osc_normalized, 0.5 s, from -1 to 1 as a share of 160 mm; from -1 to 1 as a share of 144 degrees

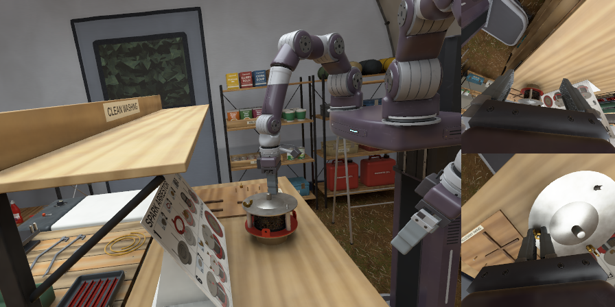R 403 16 918, 0 0 -100, 39 92 0, 13. L 212 437 968, 24 -43 -87, 86 50 -1, 94. Base. Camera 554 886 1271, -2 -97 -23, -99 5 -10

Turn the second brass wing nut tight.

[0.004, 0.001, -0.002, 0.000, -0.001, -0.450, 1.00, 0.002, 0.000, -0.001, 0.000, 0.000, 0.000, -1.00, 0.000, 0.000, 0.000]
